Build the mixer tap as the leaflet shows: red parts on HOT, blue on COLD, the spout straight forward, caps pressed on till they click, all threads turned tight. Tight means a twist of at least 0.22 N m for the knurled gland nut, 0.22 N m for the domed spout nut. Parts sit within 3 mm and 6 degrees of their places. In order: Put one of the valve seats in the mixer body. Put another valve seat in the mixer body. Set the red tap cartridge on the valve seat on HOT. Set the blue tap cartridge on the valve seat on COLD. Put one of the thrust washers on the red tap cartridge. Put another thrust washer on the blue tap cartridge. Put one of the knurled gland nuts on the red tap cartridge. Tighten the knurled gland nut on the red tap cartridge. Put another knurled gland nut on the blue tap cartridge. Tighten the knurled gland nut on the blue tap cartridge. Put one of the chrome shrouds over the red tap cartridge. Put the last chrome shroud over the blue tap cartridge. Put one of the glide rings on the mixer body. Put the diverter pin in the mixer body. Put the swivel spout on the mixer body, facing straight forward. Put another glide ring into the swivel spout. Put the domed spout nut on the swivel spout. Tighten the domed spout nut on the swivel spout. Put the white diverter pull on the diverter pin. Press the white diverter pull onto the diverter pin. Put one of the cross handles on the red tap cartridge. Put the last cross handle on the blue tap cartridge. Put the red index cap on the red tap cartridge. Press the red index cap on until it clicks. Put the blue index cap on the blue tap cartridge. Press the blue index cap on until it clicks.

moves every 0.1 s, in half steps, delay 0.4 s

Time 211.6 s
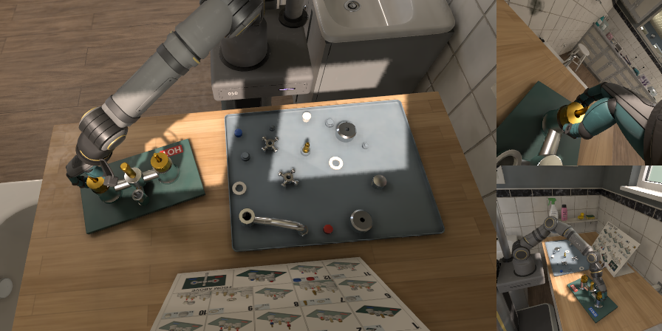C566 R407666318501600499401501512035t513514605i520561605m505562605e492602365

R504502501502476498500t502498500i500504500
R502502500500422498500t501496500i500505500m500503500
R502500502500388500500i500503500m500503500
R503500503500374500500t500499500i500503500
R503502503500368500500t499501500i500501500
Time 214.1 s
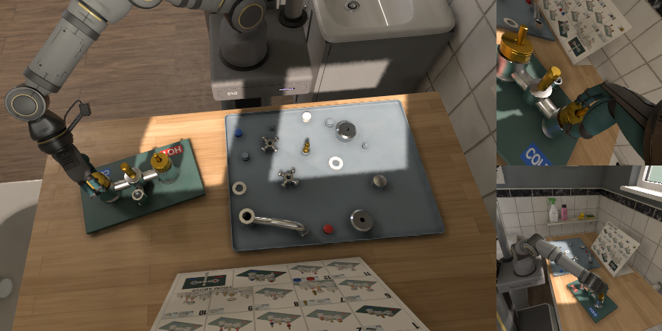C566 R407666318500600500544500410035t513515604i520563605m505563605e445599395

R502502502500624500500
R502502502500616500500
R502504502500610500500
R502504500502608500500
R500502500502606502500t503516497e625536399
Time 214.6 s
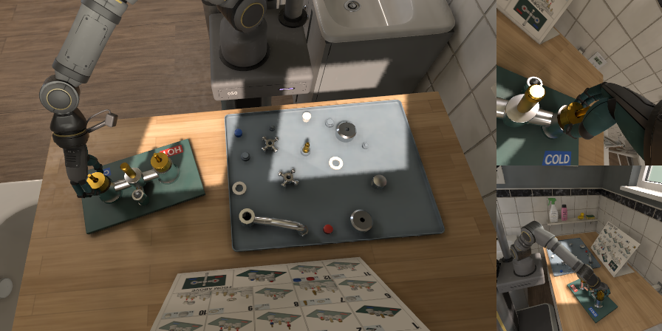C566 R407666318501600501468501405035t512515604i521562605m505562605e460584395

R500502500503614503500
R500498498503620503500
R503498497503604505500
R503498497503578505500
R501498496503556505500
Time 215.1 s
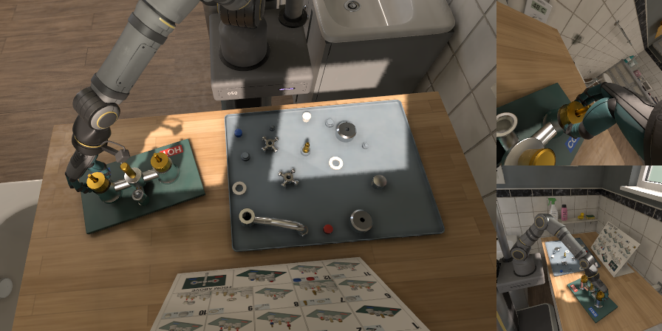C566 R407667319502600499408502461035t513515605i521562605m506562605e484587377

R501500496502548502500t504517496i498490498
R500500498502544500500
R500500498502546500500t504515497i498492498m500494498
R500498498502564500500t501506499i500496499m500497499
R499498496500590500500t499500500i501500500m500501500
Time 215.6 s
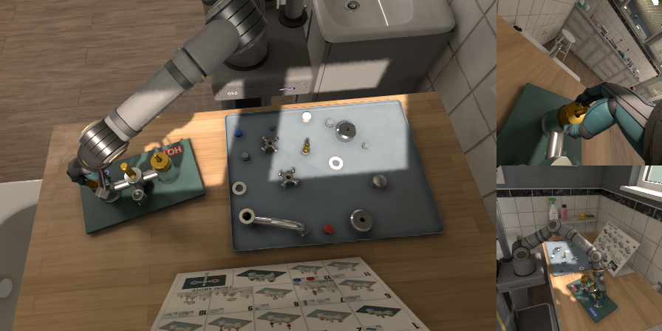C566 R407666319500600500402500521035t512515605i521562605m505561605e492602365

R500498498502584500500t500499500i501501500m500501500
R500500500502552500500t501498500i500502500m500501500
R502500500502494500500t501498500i500503500m500502500
R502500498500438498500t501496500i500505500m500505500
R502500500500398498500t501497500i499504500
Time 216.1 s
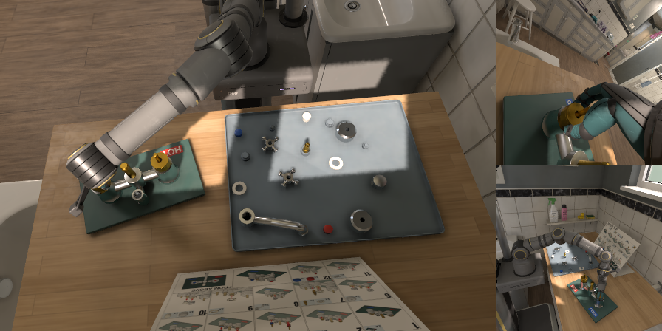C566 R407666318500600499426501568038t511513604i521563605m505564606e481614360

R503500503500380500500t501499500
R503502503500372500500t500501500m500501500
R504502501500370500500t500501500
R502502500500374500500
R500500500498382502500
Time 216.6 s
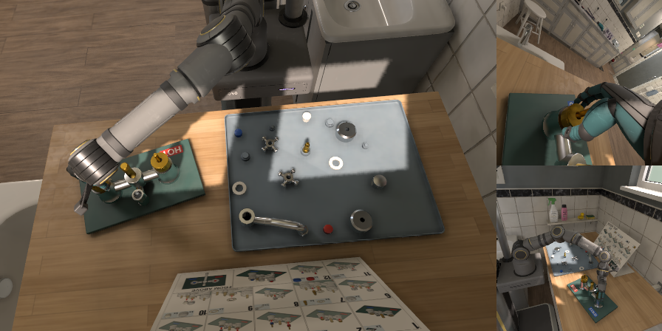C566 R407666318501600500405501531046t513509604i520568605m505568606e490604363

R500498498498388502500
R500494498498392502500
R498490498498394502500
R498490498496390499500
R497490495496382499500t500501500i500499500m500499500
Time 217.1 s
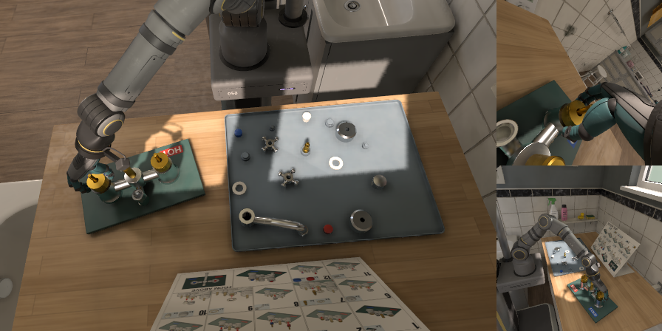C566 R407668319501600501419502442046t513510604i520568605m505568606e479584381

R497490497495374497500t500505500i500495500m500495500
R497492497495372497500
R498496502497398497500t500505500i500495500m500495500
R498498502498442498500t500499500i500495500m500494500
R498498502498478498500t500499500i500498500m500494500
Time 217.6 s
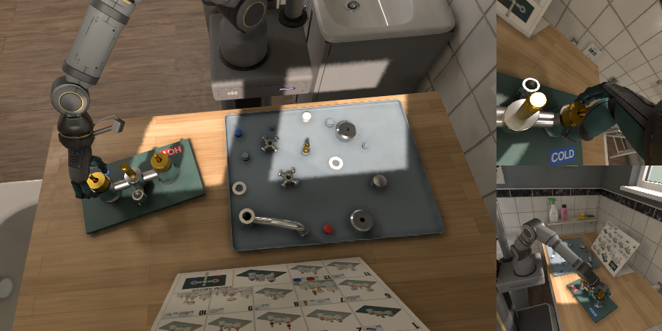C566 R407667318500600502492502400043t513511604i520567605m505567606e455587397

Rt500505500m500498499
R500500502t500513498i499496499m500497498
R500500502500500500500t501518497i499492498m500493497
R502500500500528500500t501513498
R502500498500570500500t501509499i499493499m500494498
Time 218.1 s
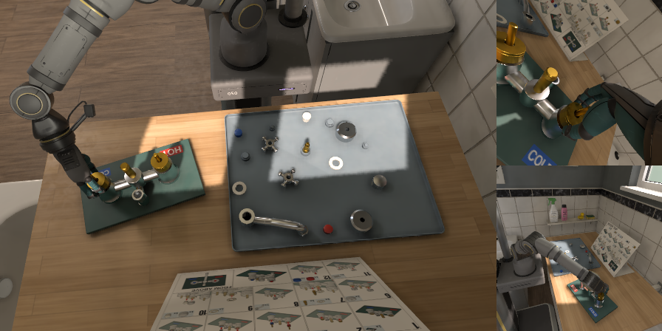C566 R407666318500600500536500407038t513512605i520563606m505562606e446597396

R502500500502606500500i499494499
R502500500502624500500t501511498
R502502500502624500500t502513498i499493499m500493498
R502502500500616502500t503514497
R502502500500608502500t503515497i499492499m500492498
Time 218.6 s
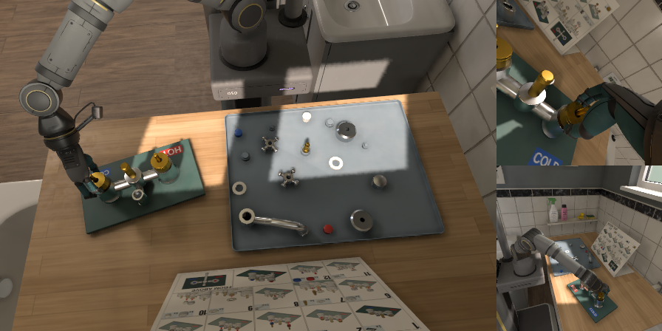C566 R407667318501600500512500401036t512514605i520562605m505562605e448593397

R500502500500606502500
R500502500502606502500e623540401
R500498498502592502500
R501498496501570504500
R500498498502554502500
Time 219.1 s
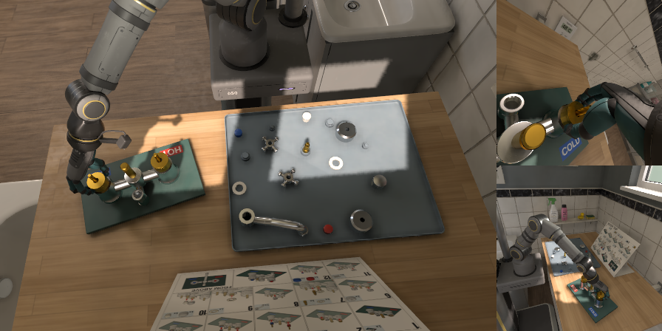C566 R407667319502600500424501435035t513515604i520563605m506562605e474583385

R500498498502546502500
R500498498502544502500
R500498498502544502500t502514497
R500500498502564500500t502514498
R498500498500592500500t502513498m499493499
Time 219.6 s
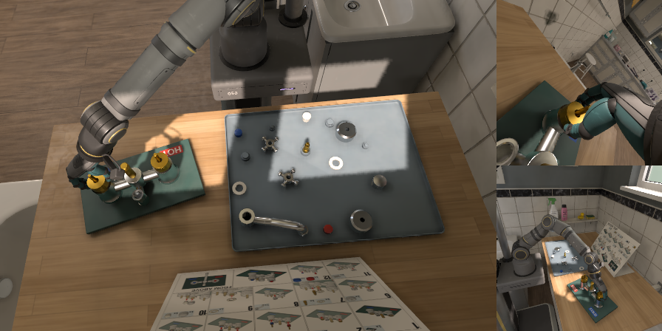C566 R407667319501600500401501484035t513515604i520563605m506562605e490592371

R498498498500612500500t501506499i500497499m500497499
R499498496502620500500t500501500i500501500m500501500
R500500498502598500500t501500500i500502500
R502502500502558500500t502499500i500502500m500502500
R503502503500500500500t501498500i500503500m500501500
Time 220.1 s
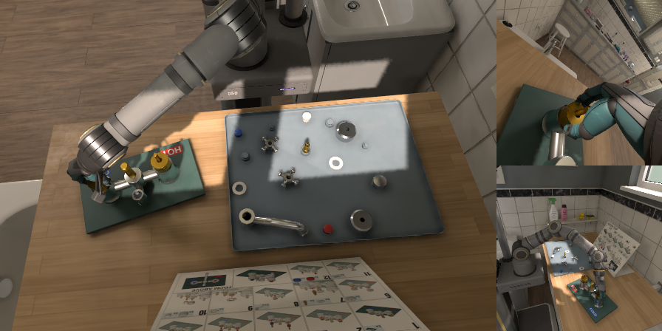C566 R407666318501600499408501540036t511514604i520562605m505562605e489606362

R502500502500444498500t501496500i500504500m500503500
R502498500500404498500t500497500m500503499
R502498502500384500500t500499500
R502500502500378500500i500501500m500501500
R502502502500376500500
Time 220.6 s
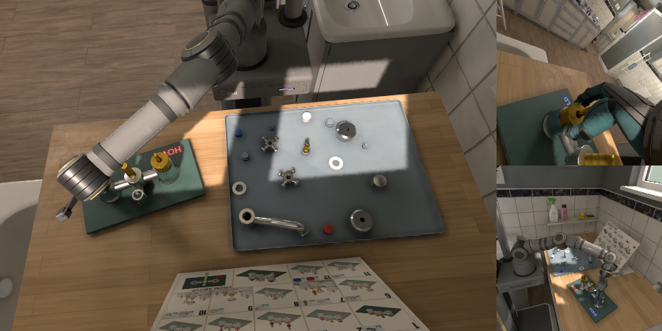C566 R407667318500600500424500565042t512512604i520566605m505566606e482613360

R502502502500376500500
R502502500498380500500
R500498500498384502500
R500494498498390502500
R498490498496392501500
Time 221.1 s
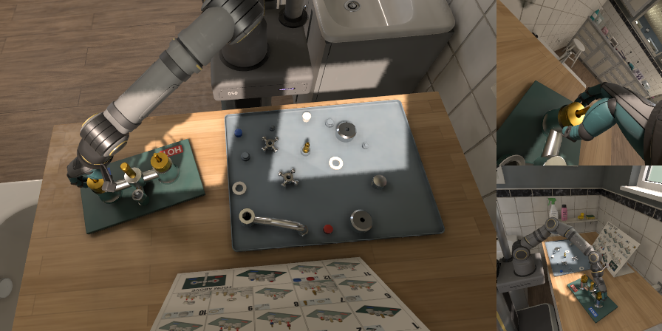C566 R407667319502600501402502480045t513510604i520568605m506568605e489592372

R498490498496390499500
R496490499496382499500t500502500i500498500m500498500
R496490499496378499500t500505500i500495500m500495500
R496492499494378499500t500505500m500495500e413566515
R498496500495410497500t500505500i500495500m500495500
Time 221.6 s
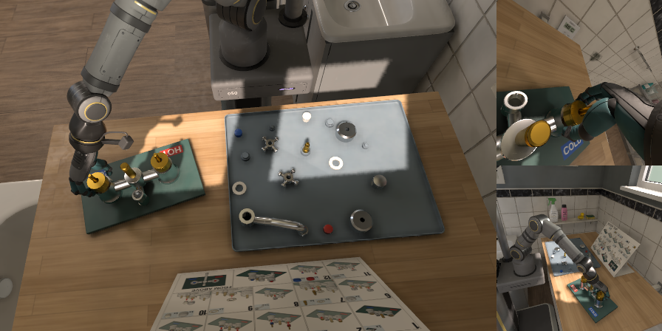C566 R408668319501600502451502413045t513511604i520568605m506568605e465583392

R498498502497450497500t500501500i500499500m500499500
Rt500507499i500496499m500497499
Rt501513498i499493499m500494498
Rt501516497i499491499m500492498
R500498500500504500500m500492498
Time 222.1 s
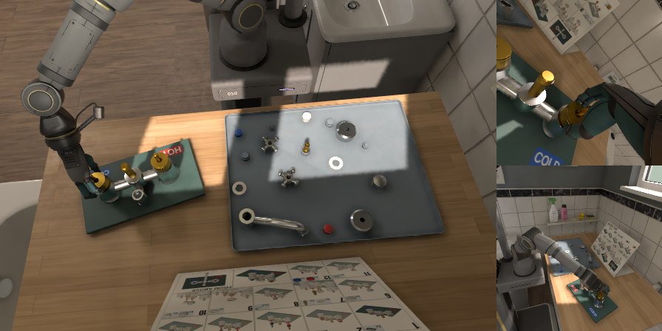C566 R407667318500600500525500403038t513514605i520564606m505564606e448593396

R502498498500538500500t501515497i499490498m500491498
R502500498500582500500
R502500500502614500500
R502502500502624500500t502516497
R502502500502622500500
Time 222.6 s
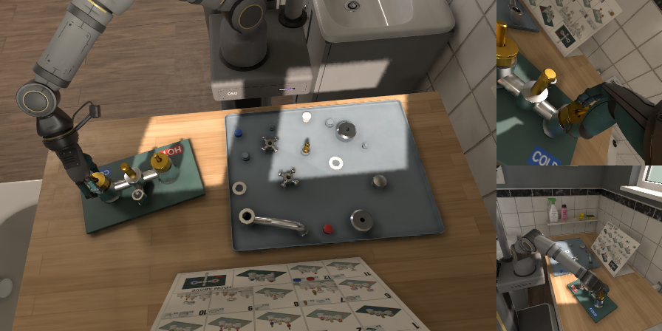C566 R407667318501600500521500402035t513516604i520564606m506563605e449593397

R502502502500614502500
R502502502500610502500
R500502502502618502500
R500500500503628503500
R500498498503634505500
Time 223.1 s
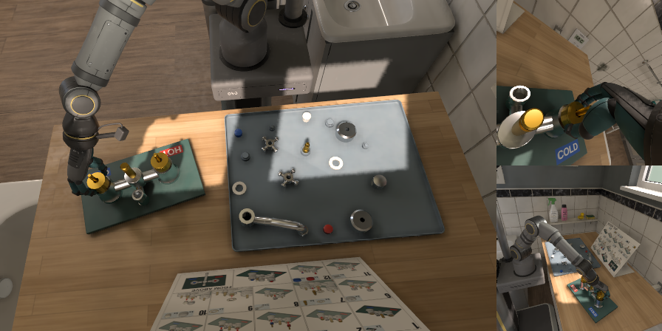C566 R407667319502600501437502422035t512516604i520563605m506563605e469582389

R501496496503636505500t501512498i499493499m500494498
R498496498503638505500t500504500i500498500m500498500
R500498498503630503500t500501500i500501500m500501500
R500500498503590503500t501500500i500502500m500502500
R500502500502538502500t502500500i500503500m500503500
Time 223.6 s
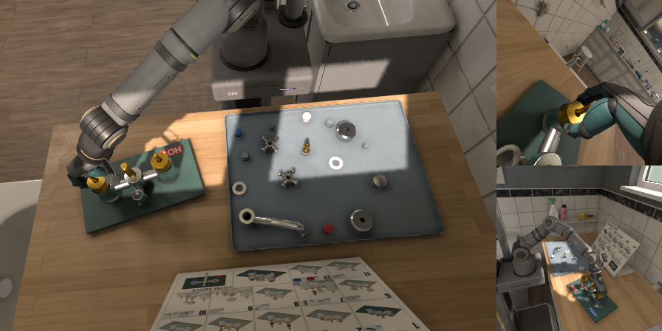C566 R407667319502600499400502508035t513515604i520563605m506562605e491598367

R500500500500470500500t502499500i500504500m500503500
R500500500500414500500t502498500m500503500
R502500500500380500500
R503500503500368500500t500499499
R503502503500366500500m500501500
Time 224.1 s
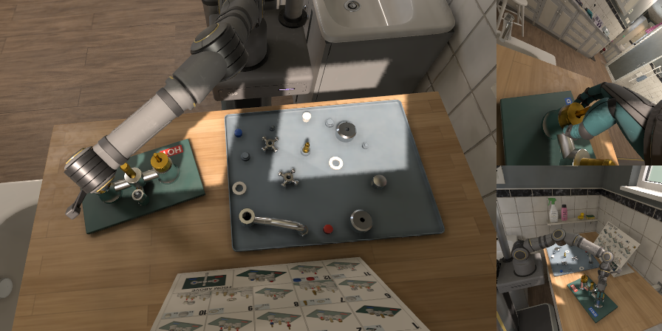C566 R407667318500600499418501557041t512512605i520566605m506565605e485611361

R502504500500368500500
R502500498498376502500
R500494498498386502500t500500501
R500490498498390502500
R498490498498388502500
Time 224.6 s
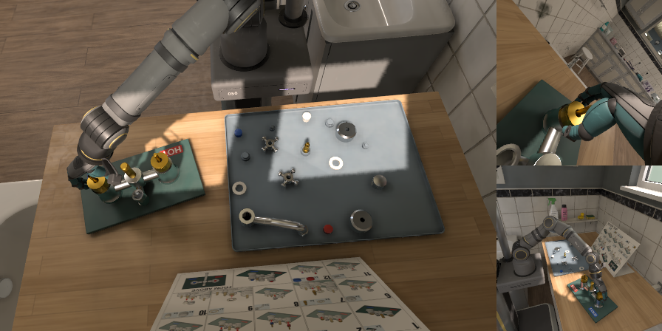C566 R407668319502600501406502465045t513511604i520568605m506568606e485589375

R497490495496384499500t500504500i500497500m500496500
R497490495494376499500t500505500i500495500m500495500
R497492497495380497500t499505500m500495500
R496494501495418497500t499501500i500495500m500494500
R498496502497460497500t499500499i500495500m500499499
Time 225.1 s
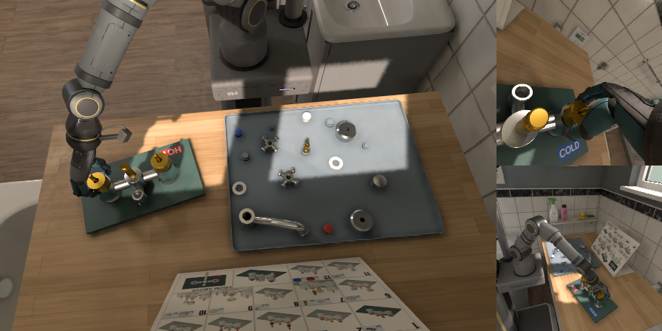C566 R408668319500600503466502406044t513511605i520567605m506567606e460584395

Rt500504499i499498500m500498499
Rt501511498i499496499m500495498
Rt501517497i499493499m499492498
R500500500500500500500t502519496i499491498m499490497
Rt502524494i498488497m499487496
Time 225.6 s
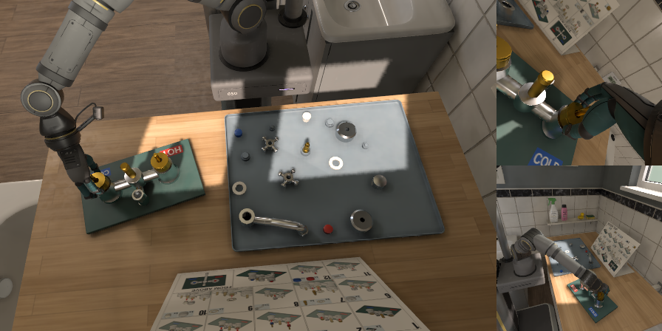C566 R407667318500600500521500402038t513513604i521562606m506564605e448593398

R500500500500502500500t502525494i498487497
R500498500500512500500t502526493i498486497m500485496
R498498500500524500500
R500498500500532500500
R500500500500534500500t502527492
R500500500500534500500t503529491i498485496m500485494
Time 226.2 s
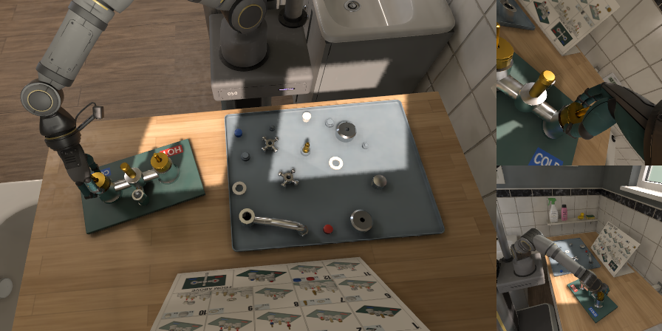C566 R407667318500600500519500402034t513516604i520562605m505563605e448593398

R500500500500534500500t503531490i498484496m500483494
R500500500502534500500t503532489
R500498500502534500500i498483496
R500500500500534500500t504533488i498483495m500482493
R500498500500536500500t505536486i497481494m500481492
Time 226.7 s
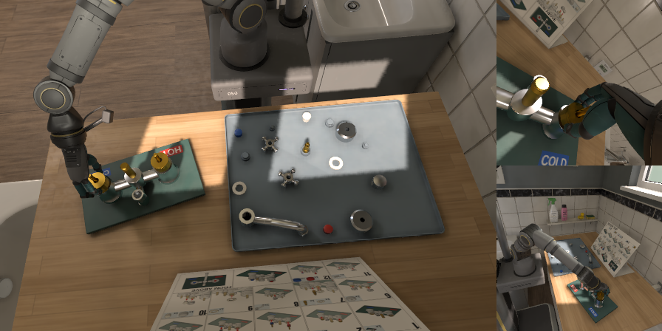C566 R407667318501600500494500400034t513516604i520562605m505562605e453588398

R500500500500536500500
R500500500500534500500
R500500500500534500500m499481493
R500500500502534500500
R500500500502534500500
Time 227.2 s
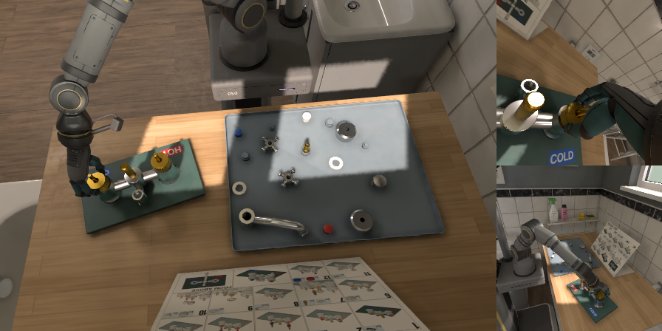C566 R407667318501600500467500405033t512516604i521561605m506562605e459584396

R500500500502534500500
R500500500500534500500
R500500500500536502500
R500500500500536502500t508536486
R500500500500534500500
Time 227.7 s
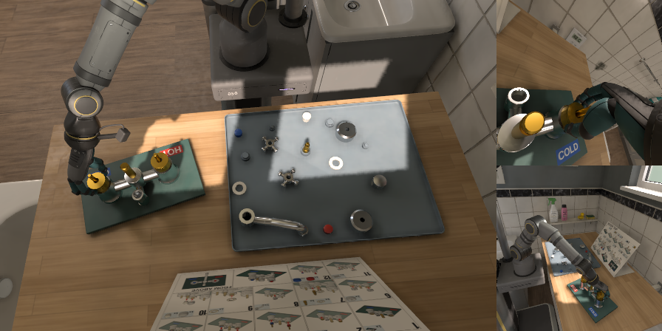C566 R407667318501600500444501417033t511516604i521561605m505562605e466582392

R500500502500526500500
R500500502502518500500
R500500502502514500500
R500500502500514500500
R500500502500512500500
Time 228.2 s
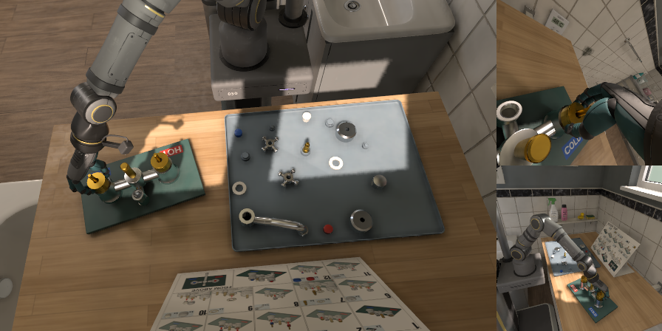C566 R407667318501600500425500433033t511516604i521561605m505562605e474583386

R500500502500512500500t510536485
R500500502502512500500
R500500502500514500500
R500500500500514500500
R500500500500500500500
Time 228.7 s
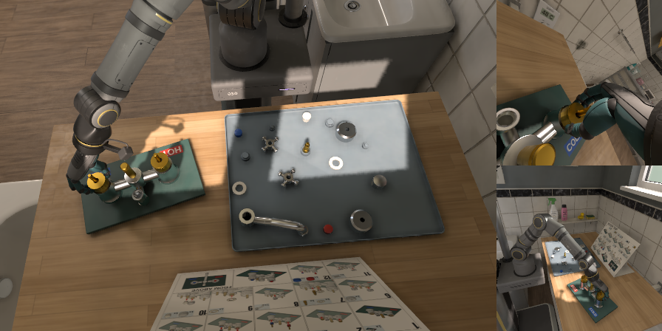C566 R407667318500600500420500440033t511516604i521561605m506562605e478583383

hold
hold
hold
hold
R500500500500508500500t510536486i496480494
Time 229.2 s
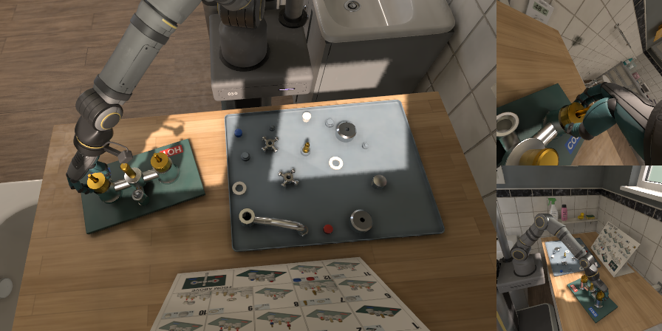C566 R407667318500600500418500443033t512516604i521561605m505562605e479584382

R500500500500514500500
R500500500500520500500
R500500500500522500500
R500500500500496500500
hold
hold
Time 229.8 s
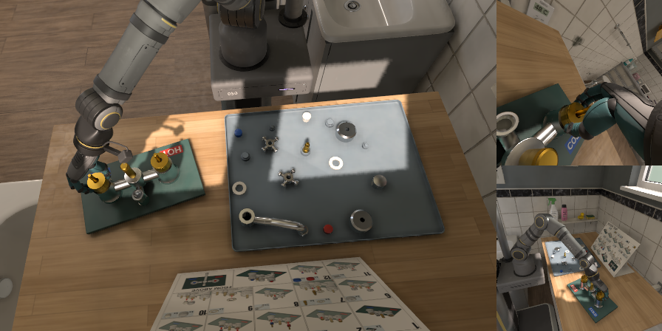C566 R407667318500600500416500445033t512516604i521561605m505562605e480584382

hold
hold
Rt506523494i498488497m500488496
Rt501504500i500498500m500498500
Rt500499500i500501500m500501500
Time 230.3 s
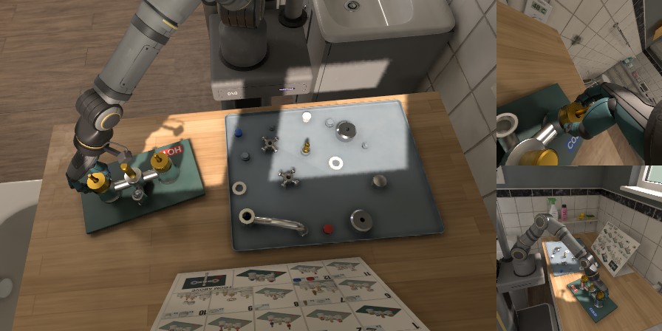C566 R407667318500600500416500445034t514516604i520561605m505562605e480584381

Rt501499500i500502500m500501500
Rt501499500i499502500m500501500
Rt501498500i500502500m500502500
Rt500492499i500507500m500507500
Rt500493499i500508499m500509499
Rt499496500i499505500m500505500
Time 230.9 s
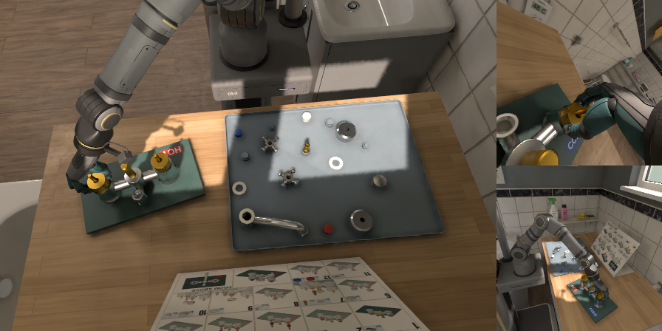C566 R407667318500600500416500446039t513513605i521564605m505565606e480584381

R500494500t499500500i499500500m500500499
R500478500500496500500m500497500
R502454498500490500500t500502500
R511426498500478500500
R526410496500466500500t500498500i500503500m500503500
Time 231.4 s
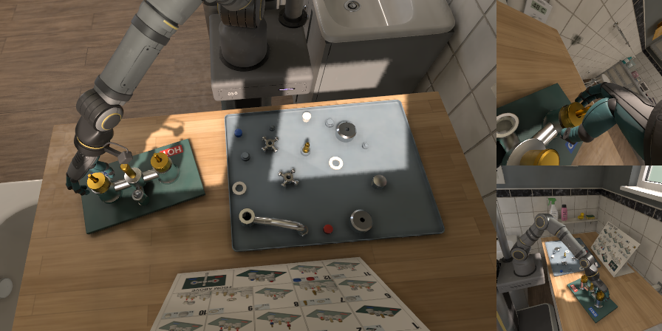C566 R407667318500600500416500446052t513507604i520571605m505572605e480584381

R559426491500458500500t500495500i500505500m500506500
R593458486500454500500m500505500
R619490482500452500500
R627508482500452500500
R629518482500452498500
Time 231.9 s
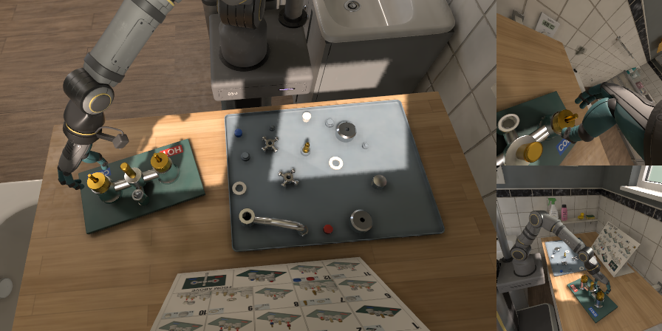C566 R412652318500600500427500432053t513507604i520572605m505572605e480578390

R629520482500452498500
R629522482500452498500
R627520482500452500500
R627520482500452498500
R627520482500450498500
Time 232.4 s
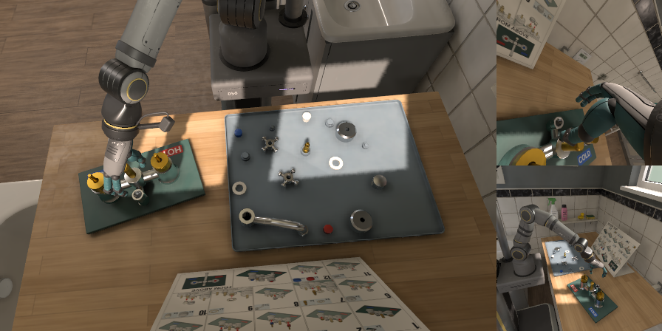C566 R439653313500600500457500410059t513504604i520575605m505575605e485573399

R627520482500450498500
R627520482500452498500
R627520482500452500500
R629520482500452500500
R630520480500452498500
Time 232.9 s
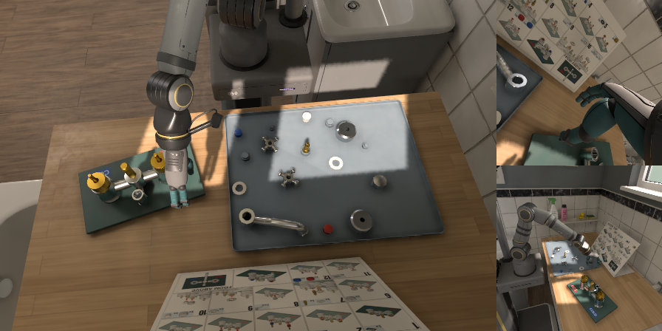C566 R468658309500600500494500400059t513504604i520575605m505575605e487573401

R627522482500452498500
R627520482500452498500
R627520482500452500500
R627518482500452500500
R627520482500450498500
